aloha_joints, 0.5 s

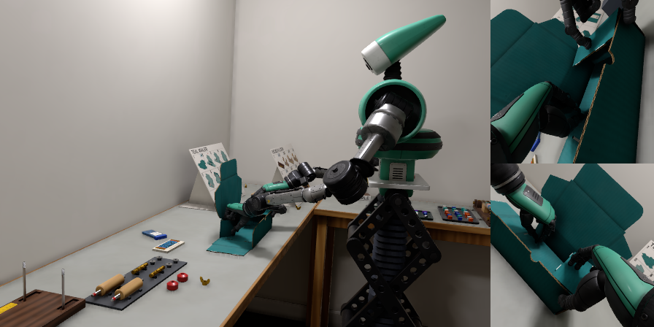R joints 7 25 -44 113 -12 -54 42, 437 -28 876, 30 8 -95, 91 27 31, 59, tips 15 9 124, 25 82 125, 6 83 125, -10 40 66, -21 39 60. L joints 30 43 -58 88 55 -13 -24, 521 112 829, 42 -14 -90, -55 75 -37, 0, tips 14 -40 123, 24 -53 125, 5 -52 124, -10 -45 57, -22 -42 51. Torso joints 355. Base. Camera 129 1681 1292, 22 -97 -14, -97 -23 5
[0.515, 0.750, -1.014, 1.533, 0.969, -0.225, -0.414, 0.00, 0.014, -0.040, 0.123, 0.024, -0.053, 0.125, 0.005, -0.052, 0.124, -0.010, -0.045, 0.057, -0.022, -0.042, 0.051, 0.129, 0.439, -0.772, 1.971, -0.203, -0.936, 0.729, 0.61, 0.015, 0.009, 0.124, 0.025, 0.082, 0.125, 0.006, 0.083, 0.125, -0.010, 0.040, 0.066, -0.021, 0.039, 0.060, 0.355, 0.000, 0.000, 0.000]

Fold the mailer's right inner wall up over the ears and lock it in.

[0.524, 0.731, -1.058, 1.492, 1.005, -0.207, -0.436, 0.00, 0.017, -0.055, 0.117, 0.022, -0.044, 0.122, 0.005, -0.048, 0.121, -0.010, -0.044, 0.056, -0.022, -0.042, 0.051, 0.361, 0.309, -0.861, 1.777, -0.041, -1.357, 0.619, 0.56, 0.016, 0.014, 0.123, 0.024, 0.082, 0.125, 0.006, 0.083, 0.126, -0.009, 0.040, 0.066, -0.021, 0.039, 0.060, 0.354, 0.000, 0.000, 0.000]
